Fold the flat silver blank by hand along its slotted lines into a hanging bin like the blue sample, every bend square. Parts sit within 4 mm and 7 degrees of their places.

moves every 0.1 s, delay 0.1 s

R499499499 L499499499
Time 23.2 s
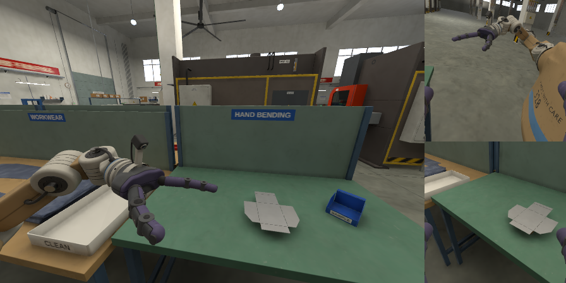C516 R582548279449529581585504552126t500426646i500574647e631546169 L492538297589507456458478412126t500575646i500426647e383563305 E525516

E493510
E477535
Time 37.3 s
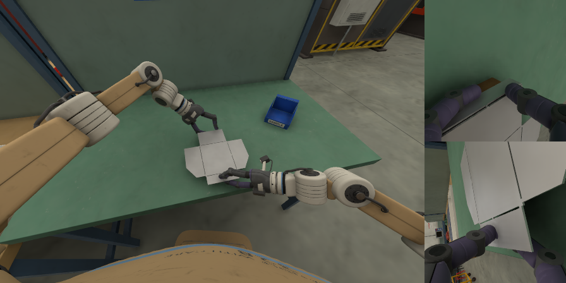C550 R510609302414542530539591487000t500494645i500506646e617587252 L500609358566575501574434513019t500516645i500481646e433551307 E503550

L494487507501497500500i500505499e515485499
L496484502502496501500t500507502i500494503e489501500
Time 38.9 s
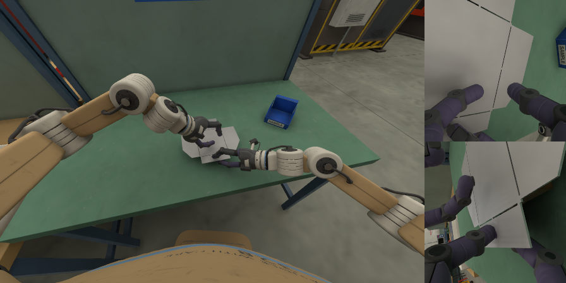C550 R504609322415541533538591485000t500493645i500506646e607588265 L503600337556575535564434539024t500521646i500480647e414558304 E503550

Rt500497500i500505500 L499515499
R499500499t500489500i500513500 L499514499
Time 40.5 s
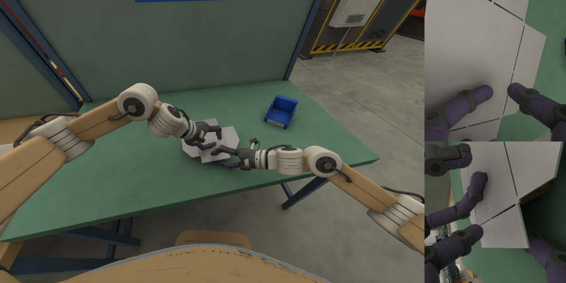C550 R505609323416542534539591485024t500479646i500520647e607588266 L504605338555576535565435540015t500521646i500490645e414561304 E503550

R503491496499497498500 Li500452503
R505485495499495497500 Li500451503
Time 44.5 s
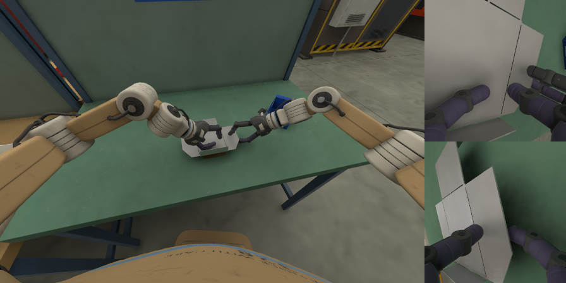C550 R523608349425564514563577487024t500479646i500520646e600562289 L504604338555575535564434539017t500521646i500487645e414561303 E503550

R498489506
R499486501
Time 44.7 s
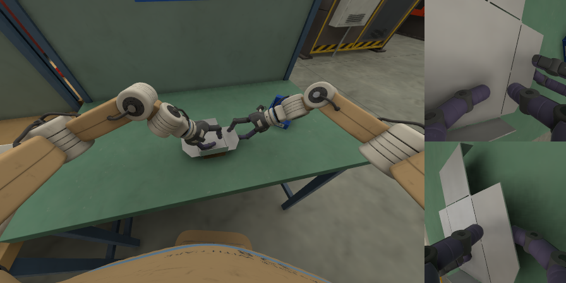C550 R522607351425564515563577487024t500479646i500520646e597559292 L504604338555575535564434539017t500521646i500487645e414561303 E503550

R499484500
R498483499
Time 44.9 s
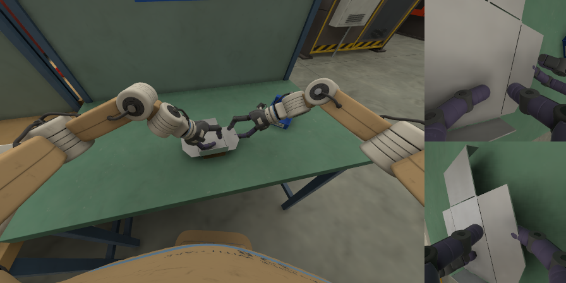C550 R522604352425564515563577487030t500479646i500526648e597558292 L504604338555575535564434539017t500521646i500487645e414561303 E503550

R497483498i500492497
R495483498i500489497
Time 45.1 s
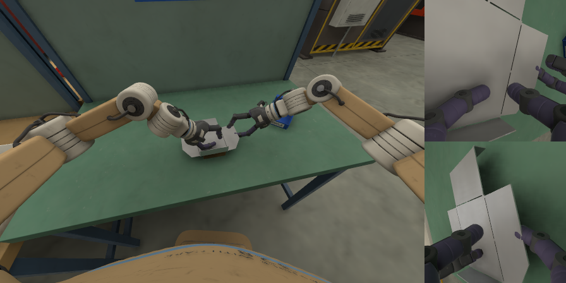C550 R522601352425564515563577487033t500479646i500529649e597557292 L504604338555575535564434539017t500521646i500487645e414561303 E503550

R493483498i500486496
R491484497i500483495
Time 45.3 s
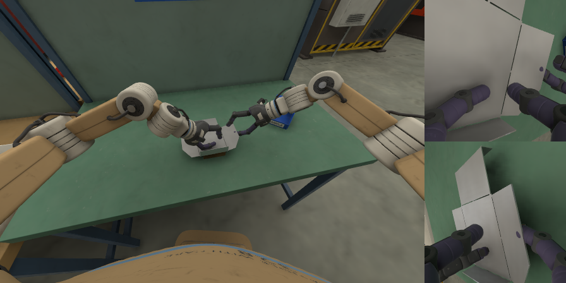C550 R521599351425564515563577487035t500479646i500530649e597556292 L504604338555576535564434539017t500521646i500487645e413561303 E503550

R490487496i500481495
R488488496i500480494
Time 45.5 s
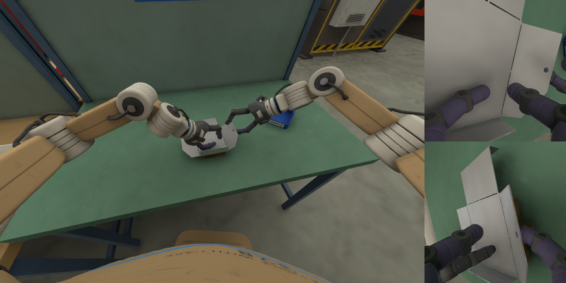C550 R519596351425564515563577487034t500479646i500529648e597555293 L504604338555576535564434539018t500521646i500487645e413561303 E503550

R487490496i500479494
R487491496i500479493
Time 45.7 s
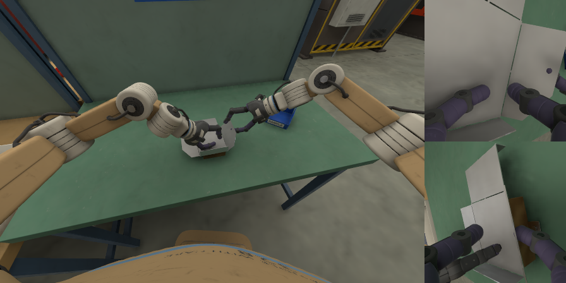C550 R517594351425564515563576487031t500479646i500527648e596554293 L504604338555576535564435539018t500521646i500487645e413561303 E503550

R488493496i500479493
R488494496i500479493
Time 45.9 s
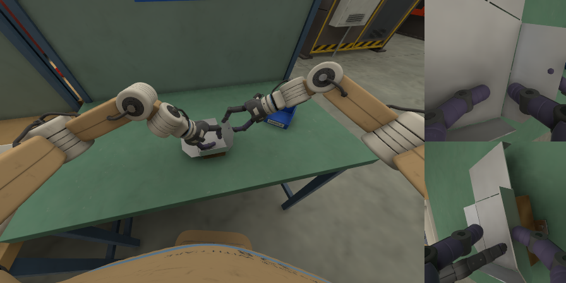C550 R516593350425565515563576487029t500479646i500525647e595554294 L504604338555576535564434539018t500521646i500487645e413561303 E503550

R489495497
Ri500479493
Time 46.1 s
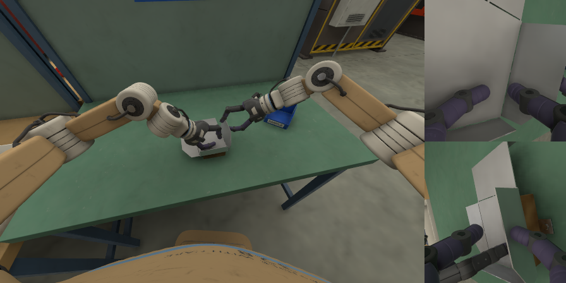C550 R514593350425565515563576487027t500479646i500523647e594554294 L503604338555576535564435539018t500521646i500487645e413561303 E503550

hold
Ri500482494
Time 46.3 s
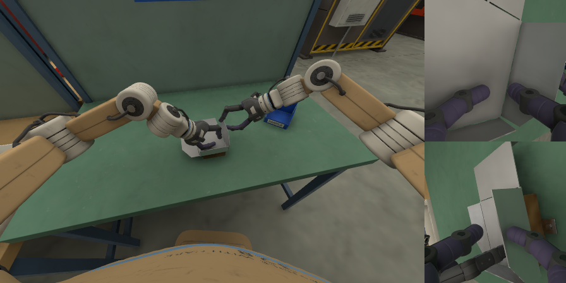C550 R513592350425565515563576487022t500479646i500518645e594553294 L503604338555576535564434539018t500521646i500487645e413561303 E503550

R496499498
Ri500489496
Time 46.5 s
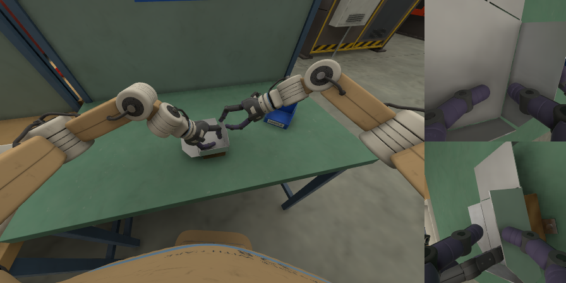C550 R513592350425565515563576487018t500479646i500514644e594553295 L503604338555576535564434539018t500521646i500487645e413561303 E503550

Ri500491497
Ri500493498
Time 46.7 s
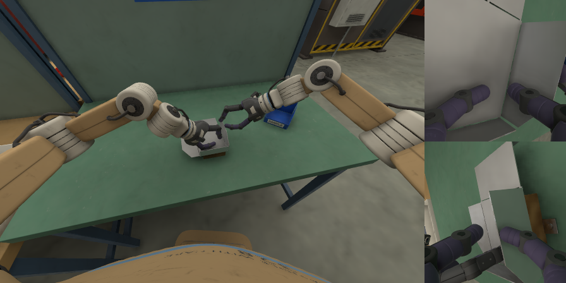C550 R513592350425565515563576487017t500479646i500512644e594553295 L503604338555575535564434539018t500521646i500487645e413561303 E503550

R498498498500501500500i500495499 L497513495500500499500
R500494499500503500500i500496499 L496509496500499499500
R501490499499505499500i500497500 L494502497500498498500
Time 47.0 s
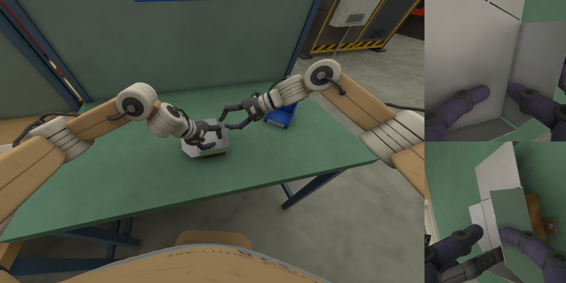C550 R513591350425565516563576487017t500479646i500513644e594553294 L503604338555575535564434539018t500521646i500487645e413561303 E503550

R500486497499508498500i500500501 L490492499501496497500i500450501
R495483496499510497500i500506502 L486484502502495496500
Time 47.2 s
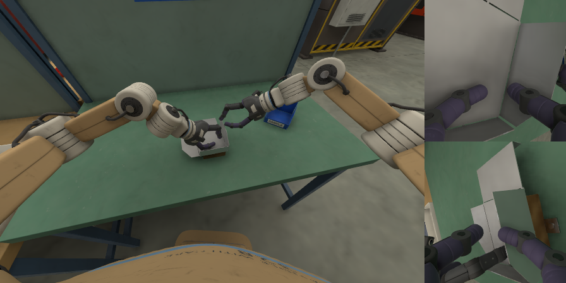C550 R513590350426565518563576485014t500479646i500510644e595553294 L503603338556575536563434540023t500521646i500482646e413561303 E503550

R487484495499513497500i500509502 L483483506503495497500
R481487494498514497500 L478486510503497497500i500476499
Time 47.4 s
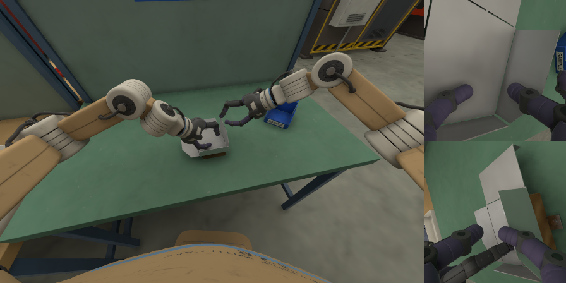C550 R513586349429566523563575480016t500479646i500511645e596552294 L501599338556573539560432542041t500521646i500463649e410560302 E503550

R477492493497515498500i500506501 L470488517503499496500i500489500
R476498492497515499500 L464491522504501495500i500502501
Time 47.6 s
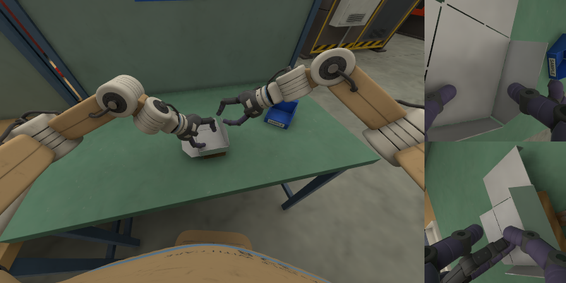C550 R510584349433568529562573472021t500479646i500517646e594552295 L497596341556571542557430542057t500521646i500447648e407559302 E503550

R476503492497515500500 L461493526504501494500i500517501
R479506493497515500500 L461497529504501494500i500531499
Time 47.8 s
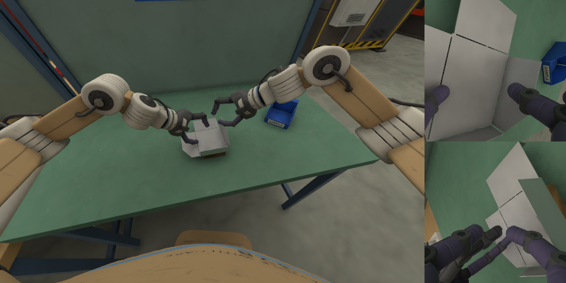C550 R505583348437569534559572464024t500479646i500519646e591552296 L490594345559568543555427540061t500521646i500444649e400559298 E503550

R482511494498514499500e483500504 L464506532504501495500i500529498
R486519495498512499500 L469514531504501496500i500521497
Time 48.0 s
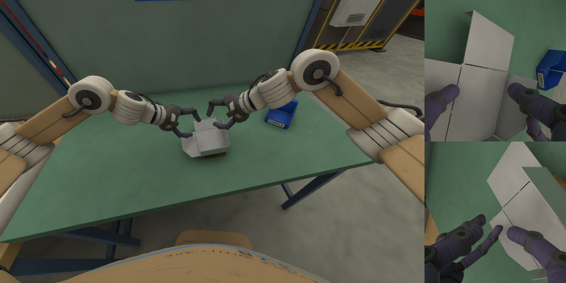C550 R501584347440570539555571456024t500479646i500520646e587552297 L482594352562565544552424538046t500521646i500459649e393560294 E503550

R491528497498511500500 L477516528504501496500
R495532498499509500500 L486516521503501497500
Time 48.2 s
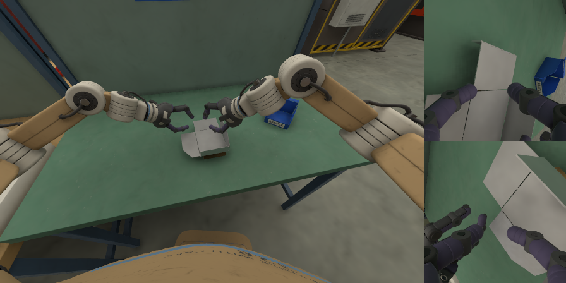C550 R497588346445571544551570450024t500479646i500520646e584553297 L476597359564562545551421536029t500521646i500475648e390562291 E503550

R499529498500505500500 L497518513
R500524498500502500500 L504518507501500499500i500501500
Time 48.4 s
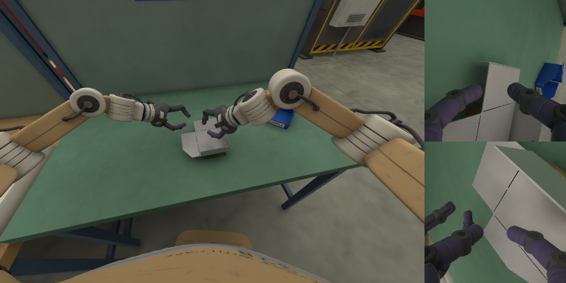C550 R496595346448572546548569446024t500479646i500520646e582557296 L472600364566559546549419534026t500521646i500479646e390563290 E503550

R501519498 L508515504
R501515498 L507510502
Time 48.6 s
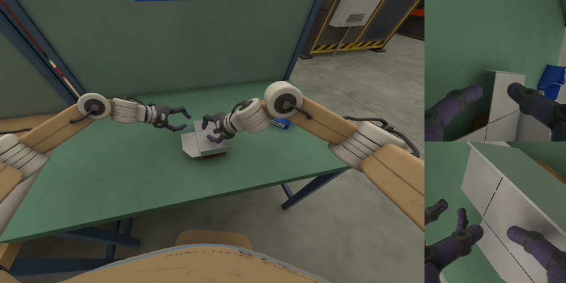C550 R496601346449572547547569445024t500479646i500520646e582560295 L473604365567559546549419533025t500521646i500480646e391565291 E503550

R501514498
R501514499 L501501499
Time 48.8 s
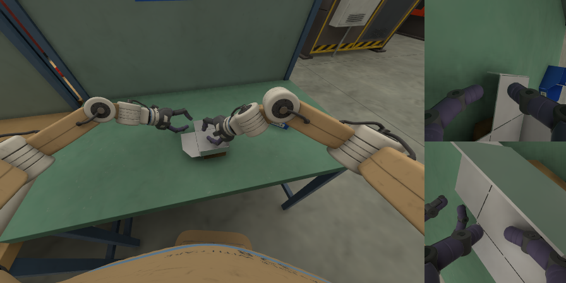C550 R496603346449572547547569445019t500479646i500514645e582562295 L474607366567558546548419533025t500521646i500480646e393567291 E503550

R500512500i500512504 L500500500
Ri500517506
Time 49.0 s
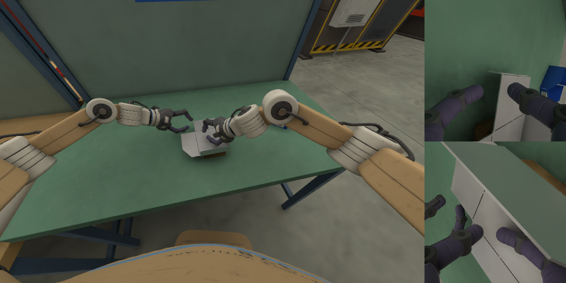C550 R496604346449572547547569445011t500479646i500507642e582562296 L474607367567558546548419533025t500521646i500480646e393567292 E503550

Ri500522507
Ri500526507
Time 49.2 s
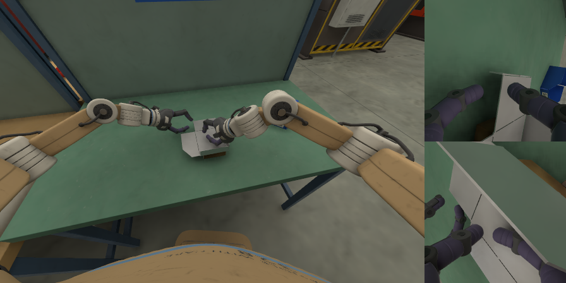C550 R496605346449572547547569445009t500479646i500505641e582563296 L474608367567558546548419533025t500521646i500480646e393567292 E503550

Ri500529507
Ri500532507
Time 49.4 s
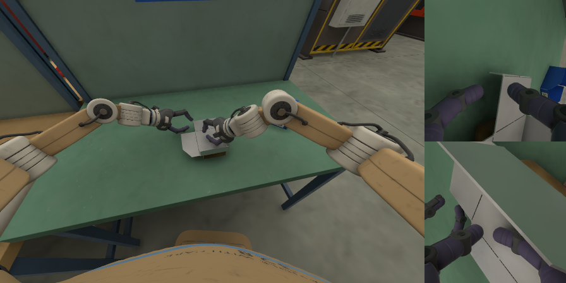C550 R496605346449572547547569444010t500479646i500506642e582562296 L474608367567558546548419533025t500521646i500480646e393567292 E503550

Ri500534507 L501499500
Ri500536507 L502499500
Ri500538506
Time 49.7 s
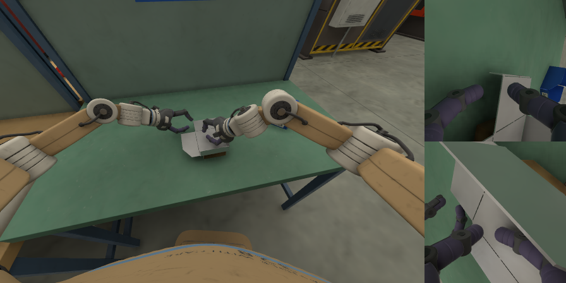C550 R496604347449572547547569445012t500479646i500508643e582562296 L474608367567558546548419533025t500521646i500480646e393567292 E503550

Ri500540506
Ri500541505
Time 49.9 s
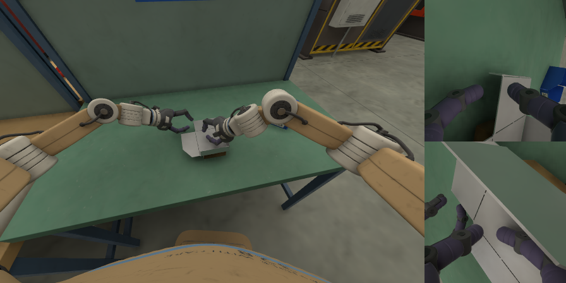C550 R496604347449572547547569445013t500479646i500509644e582562296 L475608367567558546548419533025t500521646i500480646e393567292 E503550

Ri500542504
Ri500543503 L504499500
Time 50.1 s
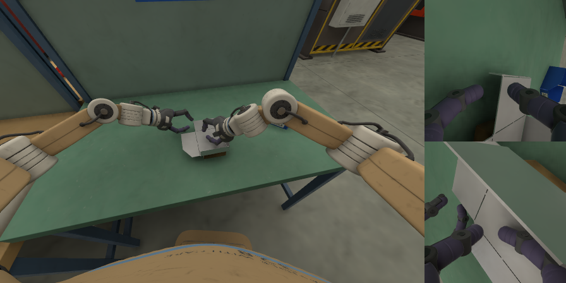C550 R496604347449572547547569445015t500479646i500511645e582562296 L475608367567558546548419533025t500521646i500480646e393567292 E503550

Ri500544503 L509499501
Ri500545502 L514499503
